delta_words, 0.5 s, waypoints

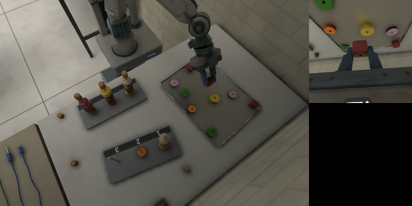R 218 592 355, 31 80 -51, 86 0 52, 30. Base. Camera 712, -1 92 40, 100 1 0

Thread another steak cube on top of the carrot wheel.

R left 128 up 61 near 126 cw 5 close 1 B500500500
